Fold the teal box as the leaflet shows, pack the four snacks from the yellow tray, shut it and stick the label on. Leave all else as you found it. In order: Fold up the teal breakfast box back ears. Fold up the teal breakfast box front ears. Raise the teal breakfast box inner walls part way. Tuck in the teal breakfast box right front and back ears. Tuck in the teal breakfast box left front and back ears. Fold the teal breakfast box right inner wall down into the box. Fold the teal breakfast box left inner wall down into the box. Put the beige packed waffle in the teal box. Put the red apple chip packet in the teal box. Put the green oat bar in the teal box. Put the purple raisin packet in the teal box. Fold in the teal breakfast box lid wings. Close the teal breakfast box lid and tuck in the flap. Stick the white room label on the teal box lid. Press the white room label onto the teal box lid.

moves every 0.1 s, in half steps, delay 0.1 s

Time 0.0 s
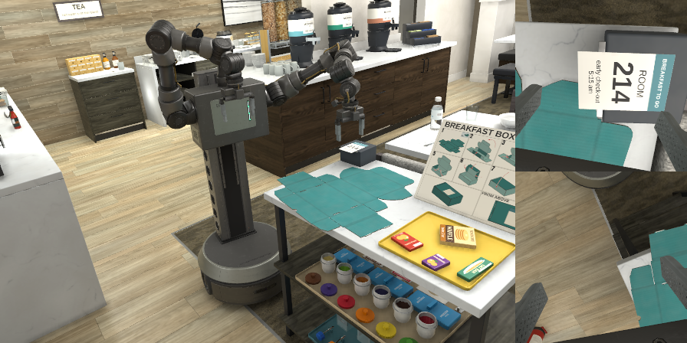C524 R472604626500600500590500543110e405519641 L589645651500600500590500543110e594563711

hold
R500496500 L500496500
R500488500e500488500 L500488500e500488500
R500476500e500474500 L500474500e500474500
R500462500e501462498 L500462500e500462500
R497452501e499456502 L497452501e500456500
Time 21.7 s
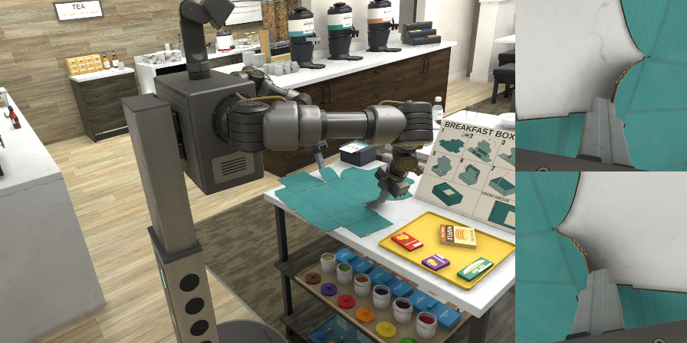C524 R593668548480590538541543420000e586574471 L554668623520590462541457420000e486573655

R477476543502500501500 L521476458
R475482547 L523482453
R473492548 L525490452
R474502550e493500546 L526502450
R475512548 L525512452
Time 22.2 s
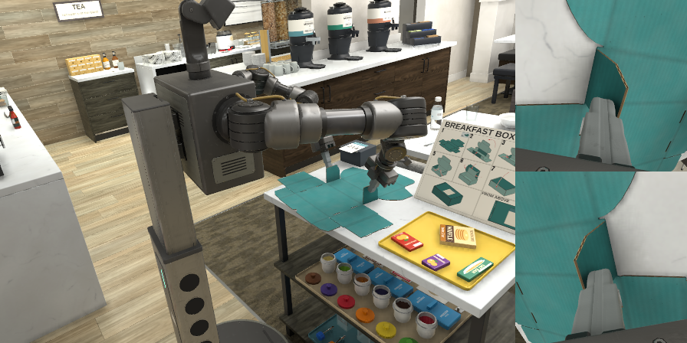C524 R587664560480590539541544420000e586572478 L560663612520590461541456420000e491572651

R477520547502500501500 L522522455498500499500
R480528540504500501500 L520528460496500499500
R483534532504500501500 L516534467494500498500
R485536525504500501500 L513536475
R490532516504500501500 L508532484
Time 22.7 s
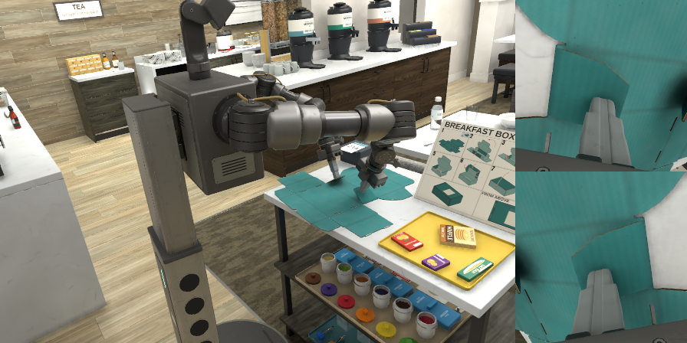C524 R582670570479589541541546421000e583577488 L566670602521589459541454421000e497577645

R495524509 L505524491499500497500
R499514504 L504514495
R499510502 L501508498
hold
hold
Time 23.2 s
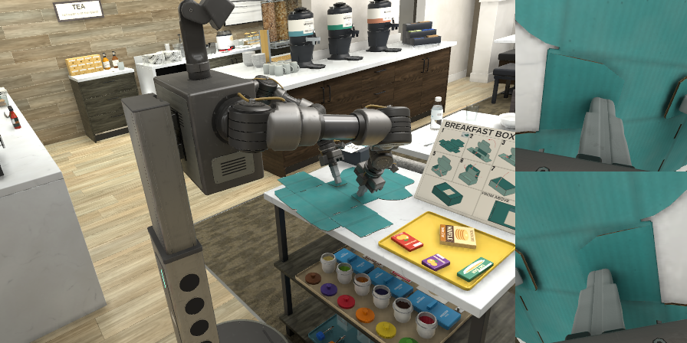C524 R581674572479588542541547422000e581581490 L567674600522588458540453422000e498582643

R496478507 L504478493
R497450509496500499500 L505450491503500503500
R507422492484500492500 L496422511516500508500e515422501
R519412462470500483500 L479414537530500517500
R532416431461500478500 L464416568540500520500
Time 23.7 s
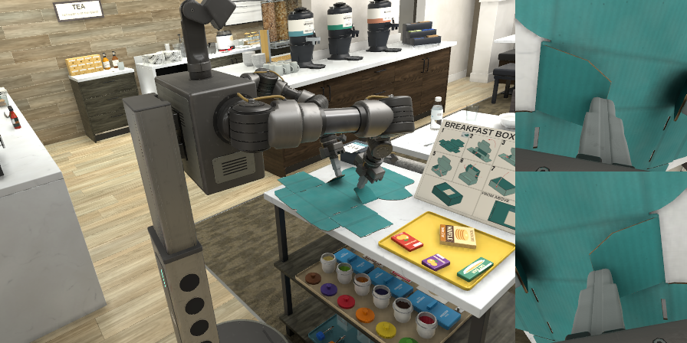C524 R582664571482592535542540418000e582575491 L566663601519592465542460419000e499574643

R535436411458500479500 L449436580541500523500
R503470406463500483500 L425468557536500519500
R462498409470500488500e502466488 L404498522528500516500
R436518410476500490500e503484484 L388518499521500512500
R428522414482500492500 L386522492518500510500
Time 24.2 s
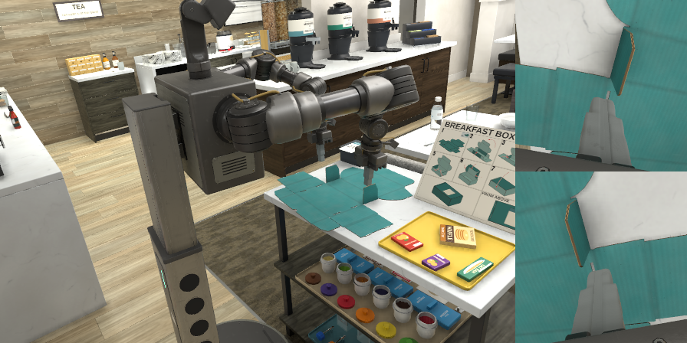C524 R581654550496600507546508411000e583556491 L549654613504600493546493412000e499556644

R427530418489500494500 L392528488
R429534423 L397534486505500504500e471518528
R431538425 L399540486e469522529
R430540427 L400542484e470530526
R430546427 L401546485e470538526
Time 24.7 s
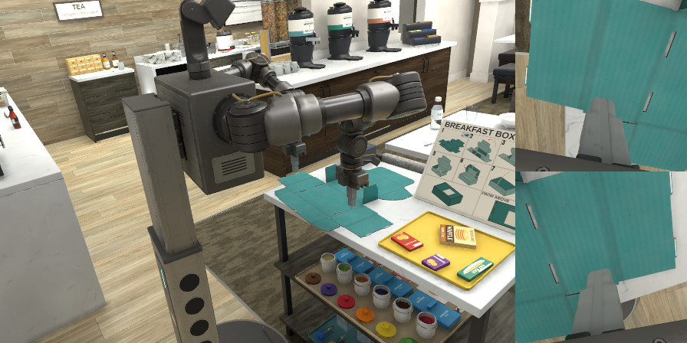C524 R563662530500600501546500411000e585559484 L521662610500600500546500411000e492559651

R434550435 L410550486
R452552456 L437550487
R472552476 L463550490
R492538493 L489536496
R498524499 L498526499
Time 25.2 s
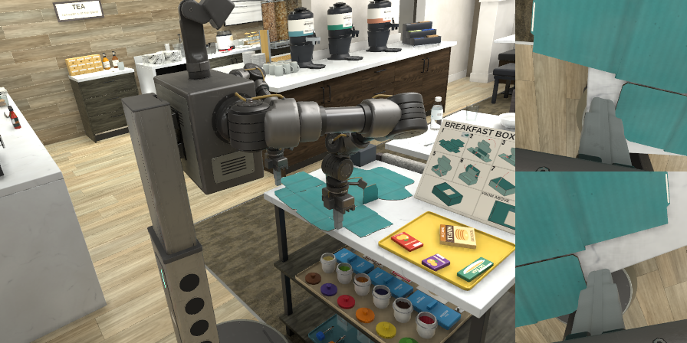C524 R551675518500600500546500411000e586571479 L505674607500600500546500411000e487570654

R499514502 L500514500
R500508500 L498508499
hold
hold
R497502503 L503500492
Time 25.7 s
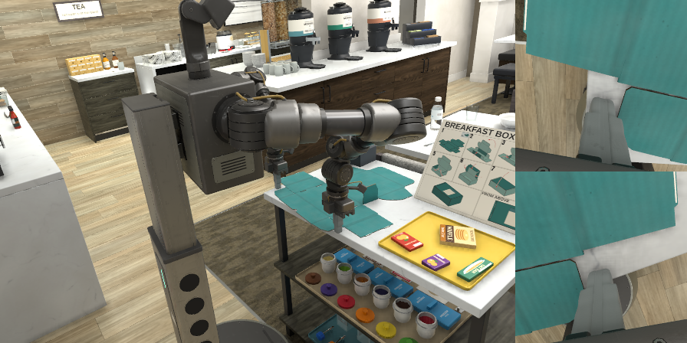C524 R551677518500600500546500411000e585575479 L505677607500600500546500411000e487574654

R493502508 L505500485
R492502512 L506500483
R492500512 L506500487
R495494509500500500500 L504494495
R496490505 L503488499
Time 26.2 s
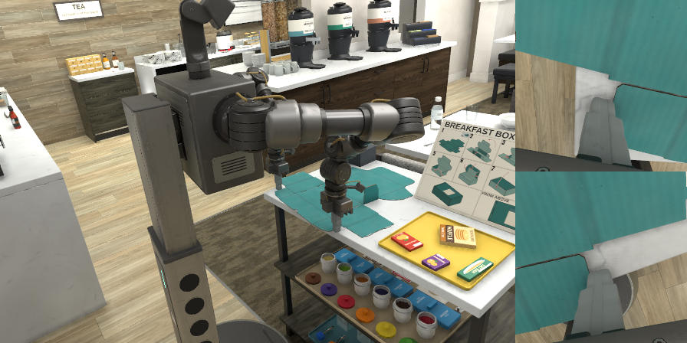C524 R550677519500600500546500411000e585575482 L505677604500600501546501411000e489574652

R500496500 L499494502
R502506494 L496506505
R501508498e499500502 L497510501
R498502506502500501500 L504504495498500499500
R497494509509500505500 L505492491491500495500
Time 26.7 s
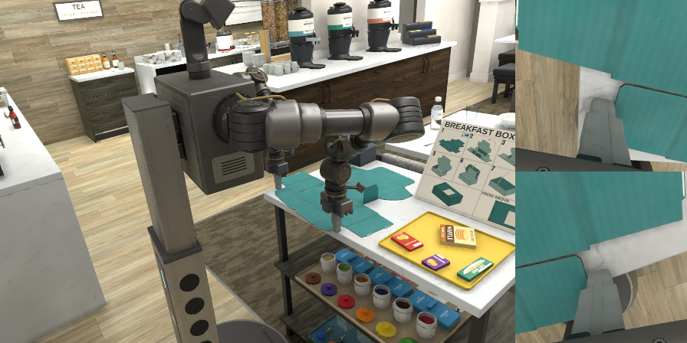C524 R550677519500600500546500411000e585574482 L505677605500600500546501411000e488574653

R497486508518500510500 L504486495482500490500
R495478509532500517500 L503478491468500483500e408498557
R492474510543500523500 L502474488457500479500e378502566
R491470514547500525500 L506470483453500475500
R488466521545500522500 L512466479455500476500
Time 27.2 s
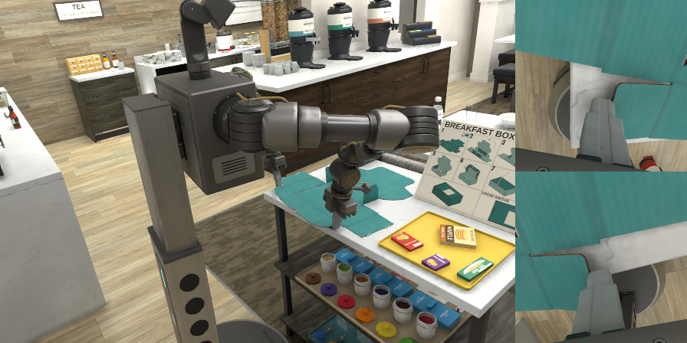C524 R549673520487597523544526414000e587575463 L506673603512597477545474415000e472574663

R485464531530500512500 L517466470472500484500
R483466538514500507500 L521468463
R481472542 L524472460496500499500
R481476544 L524476460
R476482545 L522484455
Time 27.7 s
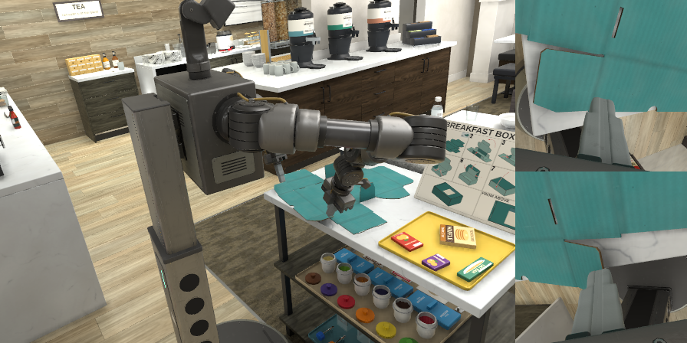C524 R545665529479590539542544420000e586577450 L511665595520590461542456420000e462575667

R474490546 L521490450
R472502550e502502568 L524500449e558504473
R474512550 L526510450e558508472
R478522545502500501500 L526522456498500499500
R481528538504500501500 L521528463496500499500
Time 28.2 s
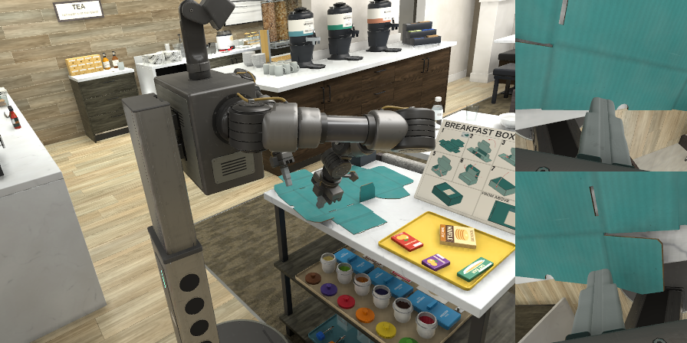C524 R538665541479590539541544420000e586577466 L517665583520590461542456420000e476575661

R483534530504500501500 L515534469497500497500
R487534525504500501500 L511534474497500497500
R492530516 L508532484
R495524509 L504524489498500499500
R496516505 L502516494
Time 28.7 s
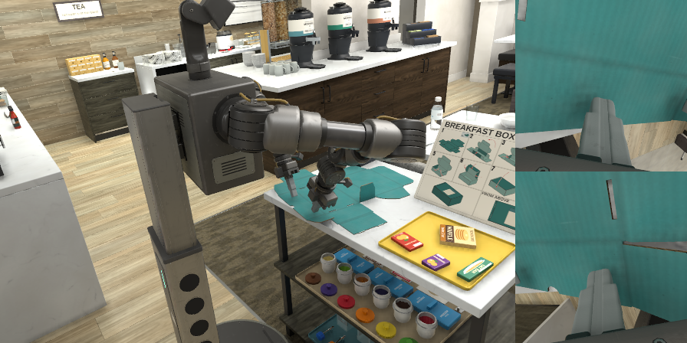C524 R535673548478589541541546421000e584585473 L520673576521589459541454421000e481584656

R497508501 L501508498
R500502500
hold
hold
R500478500 L499474502
R501456496498500499500 L496448507504500501500
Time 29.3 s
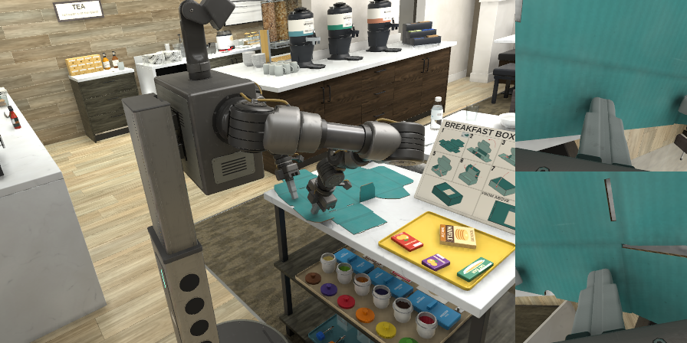C524 R535675548478589541541546422000e584587473 L520675576522588459541453422000e481586655

R510444478486502493500 L484442539516502508500
R520448454469504485500 L470454574529504514500e516414501
R530460436457504479500 L461466601538504519500e518408496
R536474428451506477500e489410581 L457478612543506521500
R539488418455506478500e487432563 L454486615543506521500
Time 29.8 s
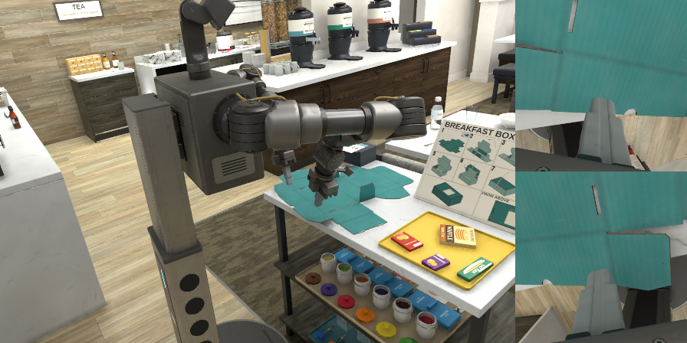C524 R539663540487596525543529414000e585571481 L515663588513596474543471414000e483569657

R539504416464504481500 L456496610540504520500
R528538436478502490500 L464530587525502513500
R517566463 L475562559513502506500
R507574486496500499500 L487578531
R502560501 L496568511500500500500
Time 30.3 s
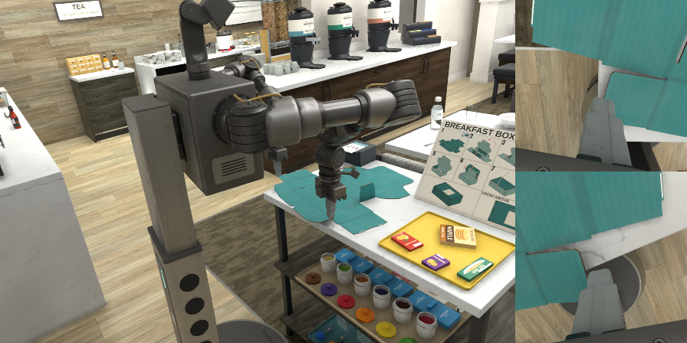C524 R546669524499600501542501409000e584567488 L506667612500600500542500409000e482564658

R494534511506500502500 L503542492494500498500
R491510514513500506500 L506512483487500494500
R491488514528500512500 L507488479473500486500
R492476512540500518500e520508376 L505476485460500482500e397498553
R492466516548500521500e513514352 L505468485454500480500
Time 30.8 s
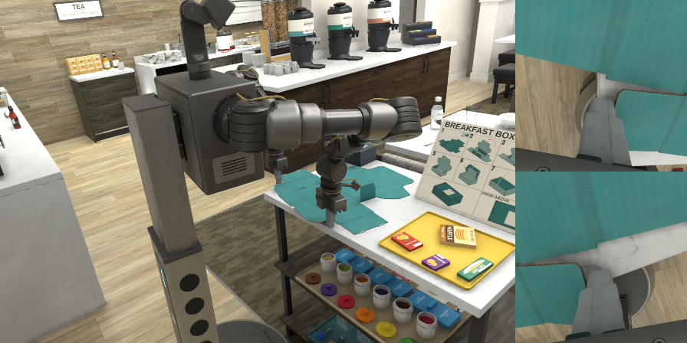C524 R545676526496600509542510410000e585575481 L506676611504599491541490410000e476572661

R491464520544500519500e504518366 L509464480457500479500
R489464526531500515500e500510422 L512464472469500485500
R487466531518500508500 L515464469482500492500
R484470539 L519470464
R481476542 L520476460
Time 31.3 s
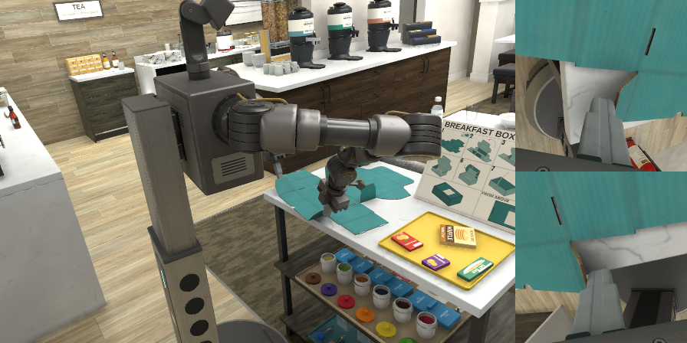C524 R543667531482591539538543418000e586577457 L509667605517591461537458418000e457572668

R477482547 L522482455
R477490549 L521490450
R477502549 L523502446
R479510550 L522512448
R479520548504500501500e489520551 L522522455498500499500
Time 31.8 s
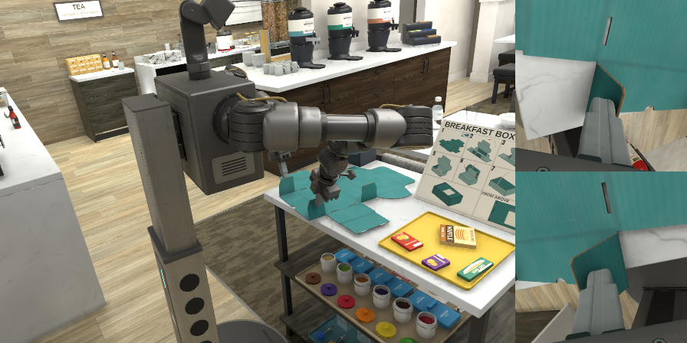C524 R537664543482590539538543418000e586576471 L514663594518590460537457418000e468572665

R482528540 L518530460497500497500
R484536533506500502500 L514536467495500496500e523532483
R487536525 L511536474
R492532516 L508530484498500499500
R495524509 L504524489
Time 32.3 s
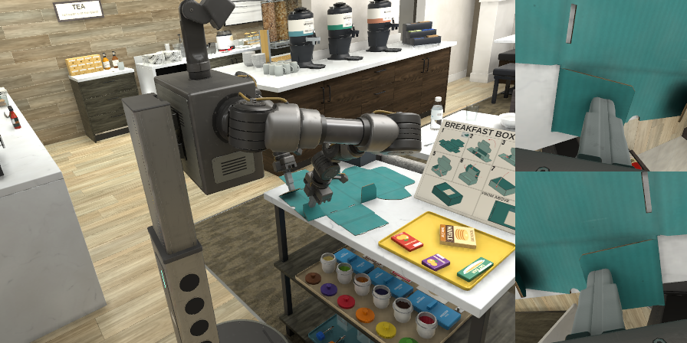C524 R533671553481589542537546419000e584584480 L519671584519589458537454419000e476579660

R499514504 L501516496
R497508501 L501510498
R497506501501500503500
hold
hold
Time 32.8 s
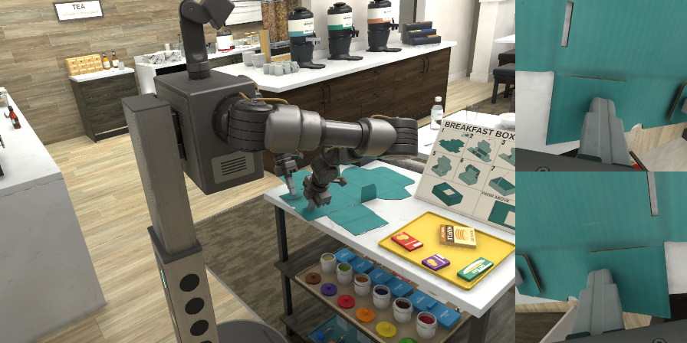C524 R533674554481588543537547420000e583587480 L519674583519589458537454419000e477582659

R497480501 L505476485
R499452497496500499500 L508448477502500501500
R507422481484500492500 L501422498514500507500
R518414453469500485500e503370558 L484414535531500515500
R531420428460500482500e497364552 L468418569540500518500e539378480
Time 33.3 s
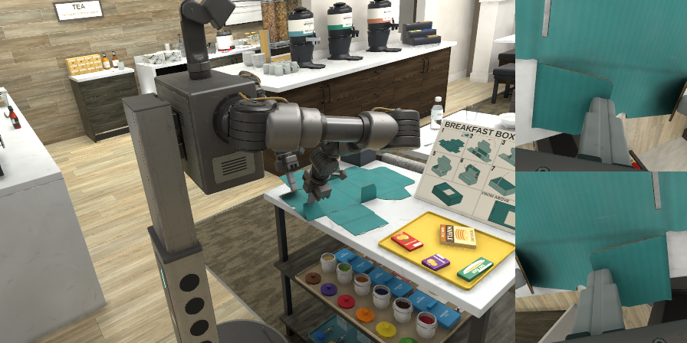C524 R533666553482590539538543418000e584578483 L520666581518590461538457418000e481575657

R545436412458500481500e492382529 L462436593542500519500e523388483
R564468418467500484500 L479468603533500516500
R580496434476500490500 L505496603521500512500
R592512443481500493500 L517510605516500508500
R592516447483500494500 L521516605516500508500
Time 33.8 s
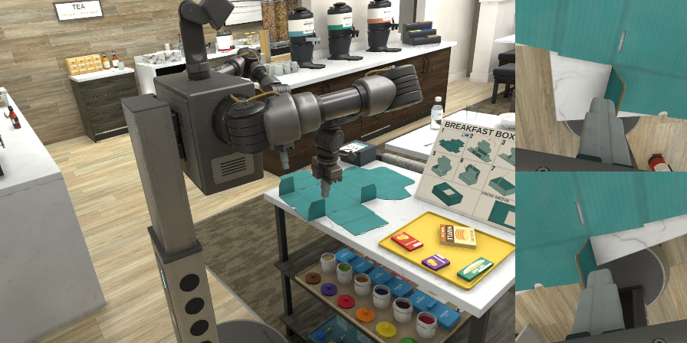C524 R546653535495599512542513410000e584555486 L515653602505599489541487410000e484554656

R588520448487500494500 L516520601514500507500
R584524446489500494500e507502456 L513524598511500504500e487502508
R578534446493500496500 L510534592508500503500e481516512
R570544450 L510546588e473544518
R566558451498500499500 L505558582
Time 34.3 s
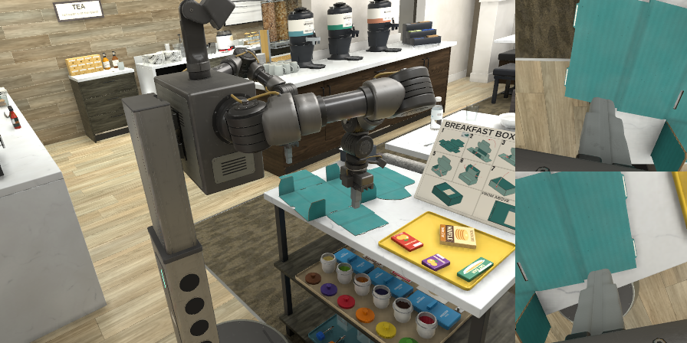C524 R568659521499600501542501409000e587556473 L519659628500600499541499409000e479555659

R559562457 L504562573
R538558471 L503558546503500499500
R515550486e500550483 L502550520
R503536497e499542491 L501534503
R500524500 L499524502
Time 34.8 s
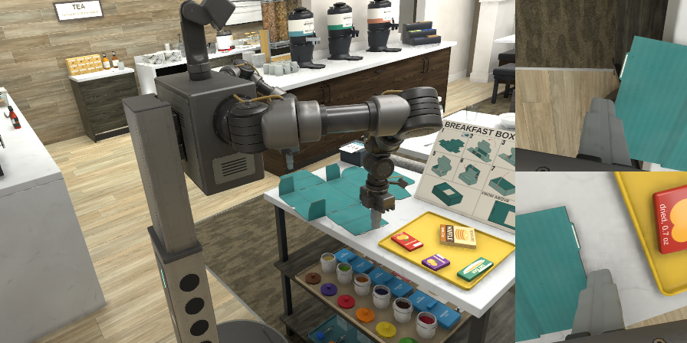C524 R580674512499600500542500409000e587567464 L520673643500600500541500409000e475567662

R499512502 L500514500
R500508500 L498510499
R500504500
L501500498
hold
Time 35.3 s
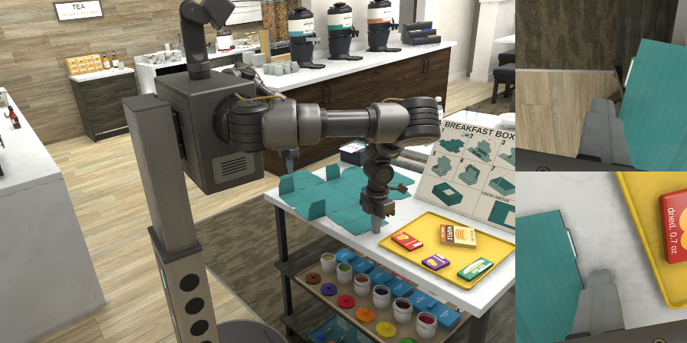C524 R580677512500600500542500409000e587571464 L520677643500600500541500409000e476569661

hold
R496500505 L504502495
R495500509500502500500 L508502490
R494500513 L508502488
R494500511 L505500491
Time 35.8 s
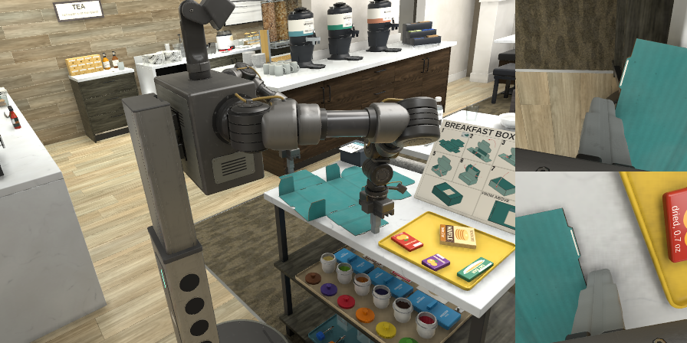C524 R580677513500600500541500409000e587571465 L521678642500600500541500409000e477569661

R496494507 L502494494
R497488503 L501488496
R500494500 L500494500
R504506495 L498506506
R501510498 L499510502
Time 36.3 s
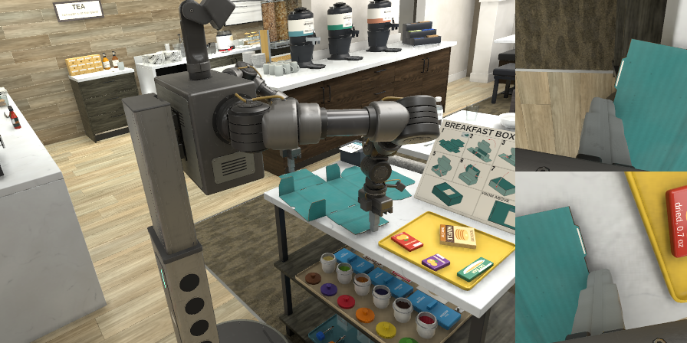C524 R579676514500600500541500409000e587570466 L521676641500600501541501409000e478569660

R498504506 L502504494
R497492509504500501500 L503492491496500499500
R497480508509500503500 L503480492491500497500
R495470509518500508500 L503470491482500492500
R493464514528500512500 L507464486472500488500
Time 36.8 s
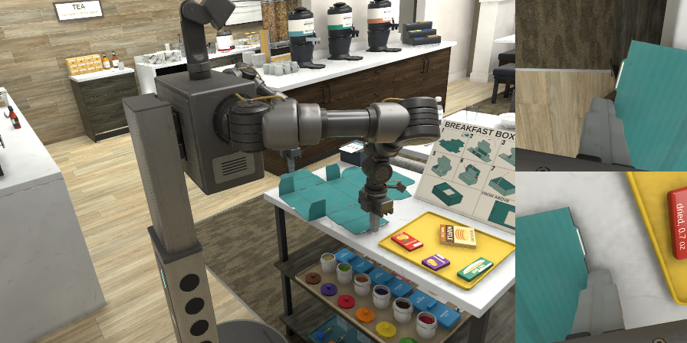C524 R579676514499600502541502409000e587570464 L521676641501600498542498409000e476569661

R488458521533500514500 L510458476467500484500
R486454533531500513500 L516454467469502485500
R481458544522500510500 L519458456478502490500
R477468554 L524468449
R476486557505500504500e505496542 L525484445494500498500
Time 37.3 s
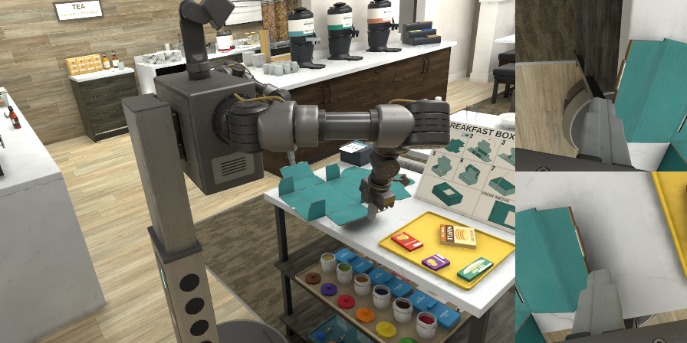C524 R577666519490597524540526412000e586568450 L524666636511597477540474412000e466566666

R480502552506500502500e503506539 L525500453494500498500
R485522537508500503500e501518522 L517522463493500496500
R489540519508500503500 L510540476493500496500
R495548509502500501500 L504548489498500499500
R496558505496500499500 L501552496503502503500
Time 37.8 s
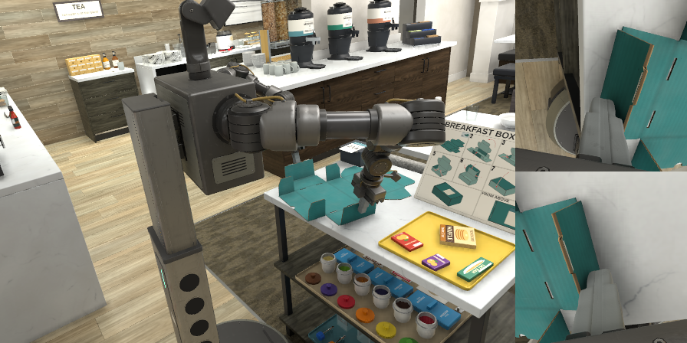C524 R572667529487595528539531413000e587570456 L528668626513595472540469414000e470569664

R500544506492500497500 L503542499507502504500e526514486
R500526506492500497500 L503528497508500503500
R499510504495500496500 L504510495506500500500
R497500503 L501500492
R497488503 L500490494502500501500
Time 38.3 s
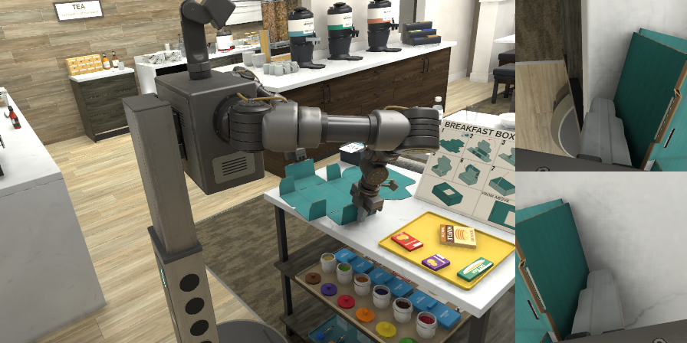C524 R572676530489597524540526412000e587575462 L529676625511596476540474412000e475573662

R497478508 L502480494
R496466511 L506468489
R492458516 L508458484
R490452524 L510452476
R486454529 L514454471
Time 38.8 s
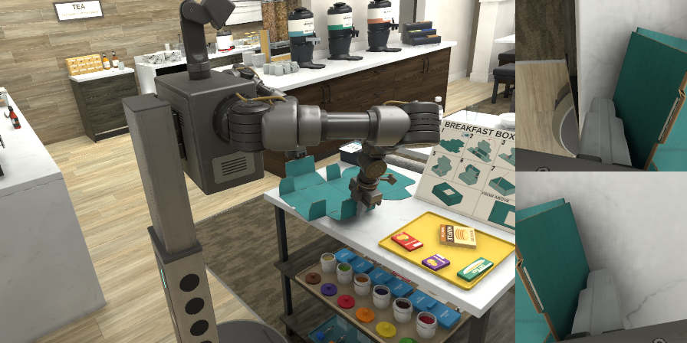C524 R571670531490597523540525412000e587572463 L529670624510597478540475412000e475570662

R485462531 L515464469
R488476528 L513476475
R492488518 L508488482
hold
hold
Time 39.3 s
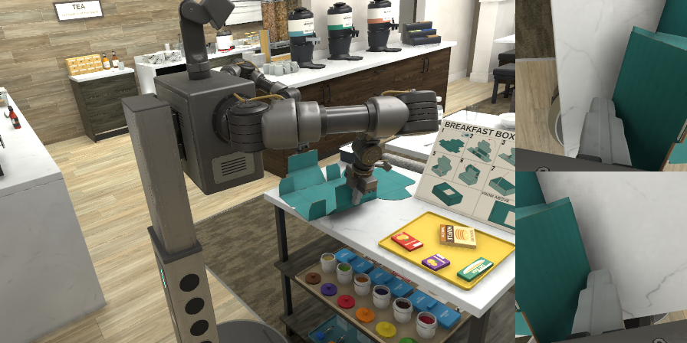C524 R569662536490597523540525412000e587566467 L532662619510597477540475412000e477565661

hold
R510496478498500499500 L490496522502500501500
R521486452494502498500 L479484548505496504500
R520458437492518499500e501458449 L474450563506476506500e459456520
R506430439491538501540 L475416553504454508540
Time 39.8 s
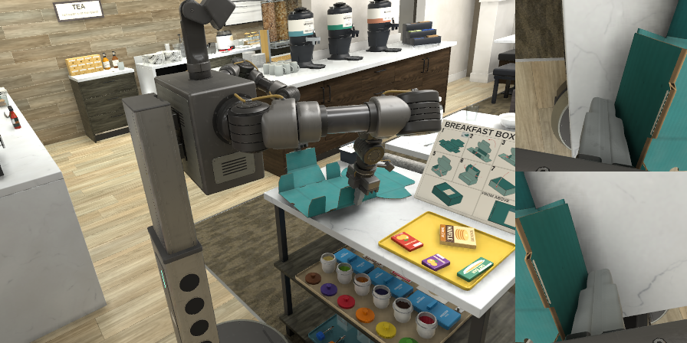C524 R571661532490597521539523411000e587565464 L530661623509597479541477412000e475564662

R491412459490552503540 L487402525504440508540
R480410485490558503540 L502408494505434510540
R470430509490558503540 L517440468504432512540
R461456522490560503540e496456554 L528472450504430512540
R449484531490560505540e494472578 L532500431504430512540
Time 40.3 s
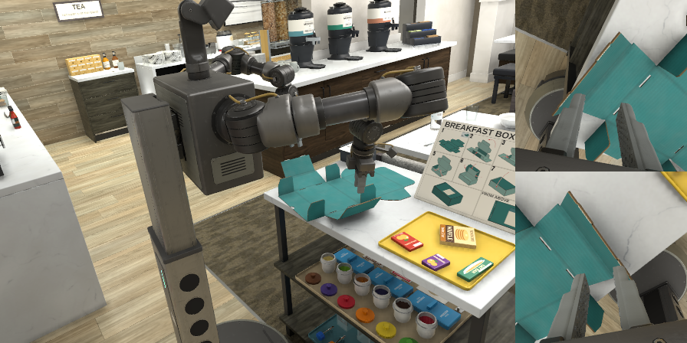C524 R568641524497599517498517401032e587551459 L528640627511599488580484443039e471551663

R441500535490560505540 L538510416504432512536e593500445
R436510533490558503527 L540518402503436510500e603504430
R436516531492560504500 L545520393504440508500e604512419
R440520526492560504500 L544528390504444508500e600522412
R442524527492560504500 L543538394501446509500e592516405
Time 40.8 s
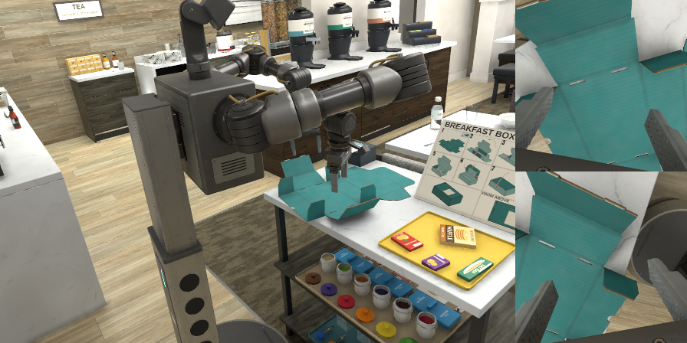C524 R554641533501600509448508415088e584548480 L538642605506600496600494496089e494552648

R443528525490560503500 L538562409502452507500e577528410
R443536525490558505500 L529586428502460505500
R454556522492550504500 L524602443502468505500
R469578517495538502500 L519604458501474503500
R485578507497520501500 L511592474500484500500
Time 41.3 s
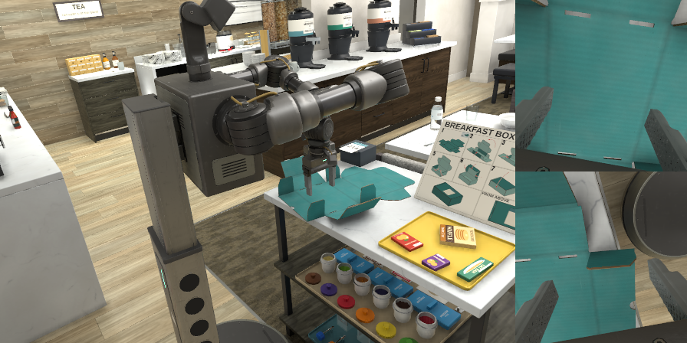C524 R540650539500600501413501450088e579555500 L547660583500600500594500535089e513563626

R495560502 L503570491
R500540500500502500500 L500544500
R498526499 L499526502
R498514499 L500518500
R500504500 L500516500
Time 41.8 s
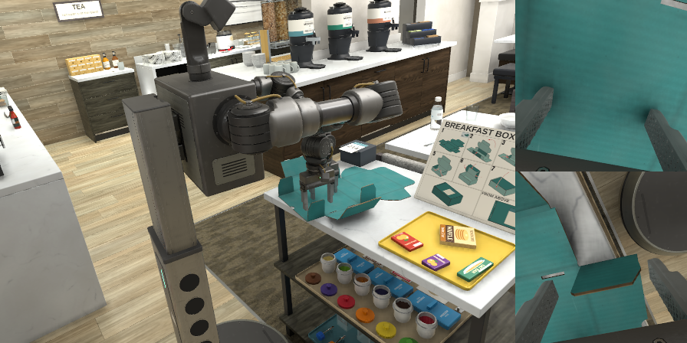C524 R538664540500600500409500459088e578568504 L548676580500600500591500542089e515576621

L500516500
hold
hold
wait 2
R506500502
hold
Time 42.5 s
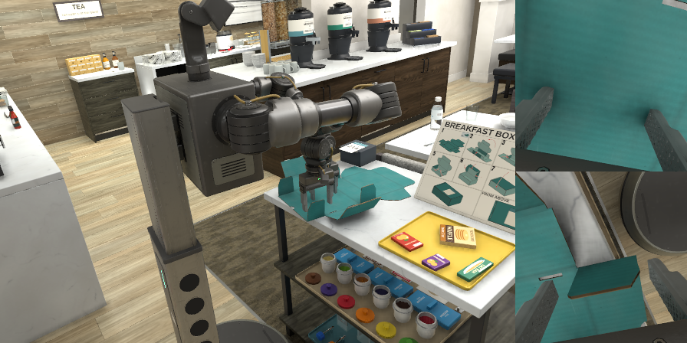C524 R537665540500600500409500459088e578569504 L548677580500600500591500542089e515577621

hold
hold
R509508505
R514510507
R516502508
